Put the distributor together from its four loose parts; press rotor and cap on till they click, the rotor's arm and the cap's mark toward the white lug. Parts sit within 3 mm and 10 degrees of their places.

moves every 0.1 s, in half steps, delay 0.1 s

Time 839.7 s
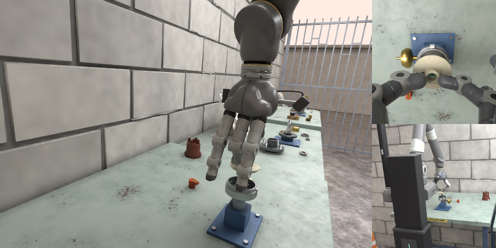C513 R535547359500600500443500418015t500477659i530595676m500516660r470595677e572393325

R502512500
R500512500
R500510500
R500510500
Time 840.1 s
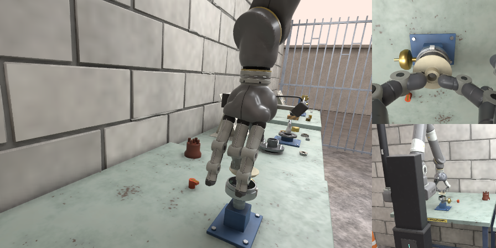C513 R535549359500600500443500418015t500477659i530595676m500516660r470595677e570394326

R500510500
R500510500
R500510500
R500512500
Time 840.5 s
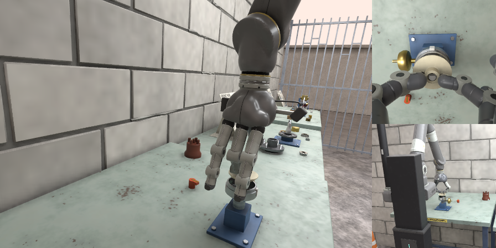C513 R535552359500600500443500418015t500477659i530595676m500516660r470595677e568395327

R500512500
R500510500
R500510500
R500510500
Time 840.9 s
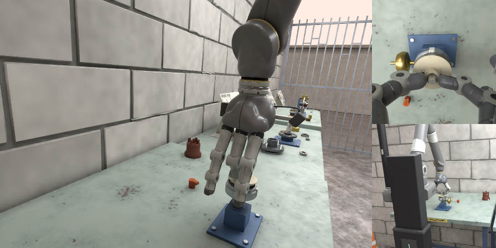C513 R535554359500600500443500418015t500477659i530595676m500516660r470595677e566396329

R500510500
hold
R500502500
hold
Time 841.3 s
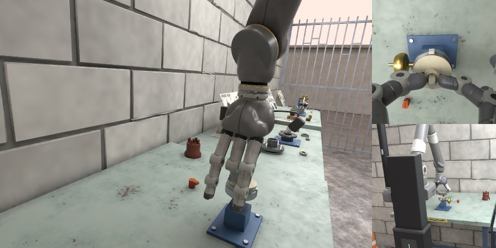C513 R535556359500600500443500418015t500477659i530595676m500516660r470595677e565397330

hold
Rt500507497m500490495
R500502500t500503499m500496498
Rt500499500m500501500
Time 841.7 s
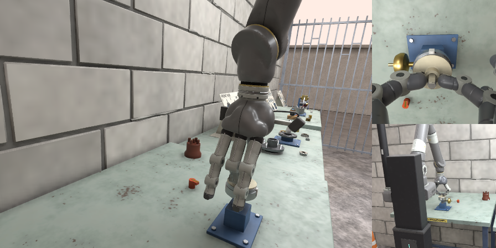C513 R535556359500600500443500418015t500477659i530595676m500516660r470595677e565397330

Rt500498500m500502500
Rt500496500m500504500
Rt500495500m500505500
Rt500489501i500513493m500512500r500514493
